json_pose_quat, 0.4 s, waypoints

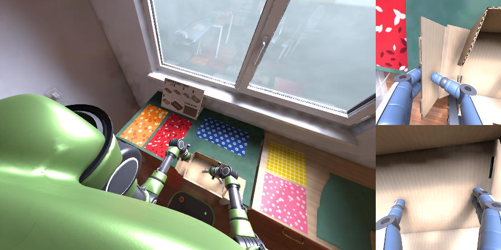R 366 -37 16, 1 0 -100, 0 -100 0, 126, tips 0 -76 145, 12 74 146, -12 74 146. L 362 210 76, 0 15 -99, 0 -99 -15, 0, tips 0 -6 137, 12 -17 149, -12 -16 149. Base. Camera 94 33 1010, 50 25 -83, 45 -89 0
{"right": {"position": [0.366, -0.037, 0.016], "rotation": [0.002, 1.000, -0.002, 0.003], "gripper": 0.126, "thumb": [0.000, -0.076, 0.145], "index": [0.012, 0.074, 0.146], "middle": [-0.012, 0.074, 0.146]}, "left": {"position": [0.362, 0.210, 0.076], "rotation": [0.077, -0.997, -0.001, 0.002], "gripper": 0.000, "thumb": [0.000, -0.006, 0.137], "index": [0.012, -0.017, 0.149], "middle": [-0.012, -0.016, 0.149]}, "base": [0.000, 0.000, 0.000]}

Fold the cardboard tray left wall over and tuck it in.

{"right": {"position": [0.364, -0.038, 0.009], "rotation": [-0.001, 1.000, -0.003, 0.002], "gripper": 0.117, "thumb": [0.000, -0.073, 0.146], "index": [0.012, 0.072, 0.148], "middle": [-0.012, 0.070, 0.148]}, "left": {"position": [0.364, 0.210, 0.080], "rotation": [0.002, -1.000, -0.001, 0.002], "thumb": [0.000, -0.021, 0.126], "index": [0.012, 0.001, 0.142], "middle": [-0.012, 0.002, 0.142]}}
